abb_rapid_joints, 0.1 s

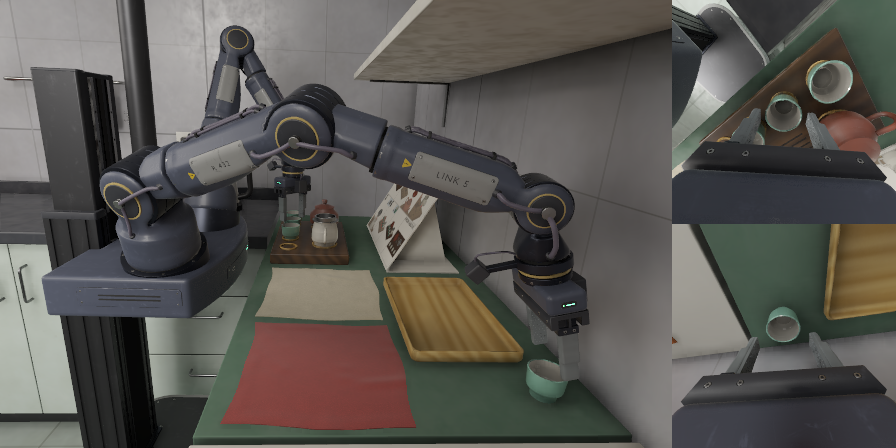R joints 17 63 1 37 -18 59 -10, 706 -404 73, 27 -1 -96, 5 100 0, 72. L joints 28 9 13 138 -39 35 -25, 277 281 83, 0 -1 -100, 68 74 0, 66. Torso joints 507. Base. Camera 374 -870 386, 3 96 -27, 100 -2 4
T_ROB_R: MoveAbsJ [17.1,63.0,0.9,37.2,-17.8,59.0,-10.3], vmax, fine, tool0;
T_ROB_R: g_MoveTo 72.3;
T_ROB_L: MoveAbsJ [27.8,8.7,13.2,138.0,-39.1,34.5,-24.6], vmax, fine, tool0;
T_ROB_L: g_MoveTo 65.9;
Set_torso [506.5];
Set_base [0.0,0.0,0.0];

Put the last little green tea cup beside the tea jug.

T_ROB_R: MoveAbsJ [17.1,63.1,0.9,37.1,-17.8,59.0,-10.3], vmax, fine, tool0;
T_ROB_L: MoveAbsJ [26.8,0.7,16.6,133.9,-28.0,45.3,-32.9], vmax, fine, tool0;
T_ROB_L: g_MoveTo 35.9;
Set_base [0.0,-0.1,0.0];
